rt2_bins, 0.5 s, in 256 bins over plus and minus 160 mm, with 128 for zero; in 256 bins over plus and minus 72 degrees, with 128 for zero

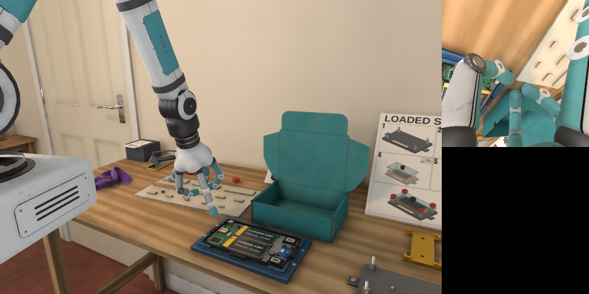R 514 -137 99, 26 -8 -96, 77 -58 26, 19, tips 0 -18 132, 109 -36 132, 10 14 133, -10 14 132, -111 -36 131. Base. Camera -210 -449 442, 91 32 -27, 32 -95 -4

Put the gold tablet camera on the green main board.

0 166 187 134 154 127 61 224 128 128 128 129 128 127 128 128 128 128 128 128 128 128 128 128 128 128
